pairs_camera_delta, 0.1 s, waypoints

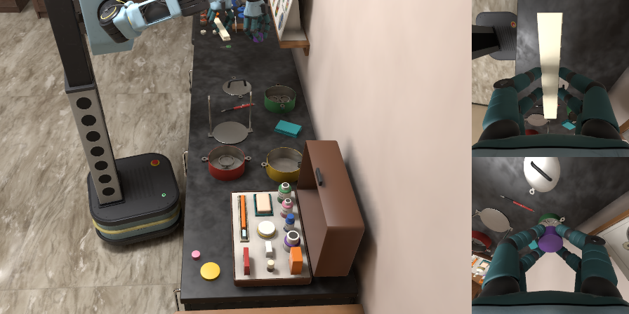R 82 -449 1620, 12 81 58, 67 -50 55, 13, tips 19 -14 130, 19 15 130, -19 15 130, -19 -14 130. L -60 -526 1766, 0 74 67, 96 -19 21, 20, tips 19 18 130, 19 -18 131, -19 -18 130, -19 18 130. Base. Camera 1013, 0 -74 -68

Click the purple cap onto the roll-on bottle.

R: position x=+0 y=+0 z=+1 rotation rx=-0.1 ry=-0.6 rz=+0.1 grip=-13 thumb thumb_x=+0 thumb_y=+10 thumb_z=-5 index index_x=+0 index_y=-16 index_z=-7 middle middle_x=+0 middle_y=-16 middle_z=-6 ring ring_x=+0 ring_y=+16 ring_z=-7 | L: position x=+0 y=+0 z=+0 rotation rx=+0.2 ry=+0.0 rz=+0.0 grip=-14 thumb thumb_x=+0 thumb_y=-10 thumb_z=-4 index index_x=+0 index_y=+15 index_z=-6 middle middle_x=+0 middle_y=+14 middle_z=-5 ring ring_x=+0 ring_y=-13 ring_z=-4 | base forward=-2 left=-10 turn_left=-0.1
